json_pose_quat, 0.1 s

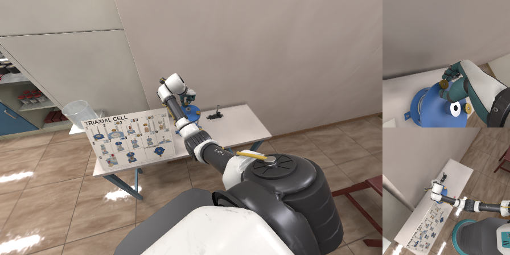R 589 -389 193, -1 1 -100, 38 -93 -1, 29, tips 15 24 124, 24 68 126, 6 68 126, -10 42 57, -22 41 51. Base. Head -35 50. Camera 58 -48 714, 52 -37 -77, -58 -81 0
{"arm": {"position": [0.589, -0.389, 0.193], "rotation": [0.006, -0.981, -0.192, 0.002], "gripper": 0.029, "thumb": [0.015, 0.024, 0.124], "index": [0.024, 0.068, 0.126], "middle": [0.006, 0.068, 0.126], "ring": [-0.010, 0.042, 0.057], "little": [-0.022, 0.041, 0.051]}, "base": [0.000, 0.000, 0.000], "head": [-0.618, 0.869]}

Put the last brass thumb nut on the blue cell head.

{"arm": {"position": [0.590, -0.388, 0.193], "rotation": [0.002, -0.975, -0.222, 0.005], "gripper": 0.033, "thumb": [0.015, 0.023, 0.124], "index": [0.023, 0.070, 0.126], "middle": [0.006, 0.071, 0.126], "ring": [-0.010, 0.040, 0.062], "little": [-0.022, 0.040, 0.055]}}
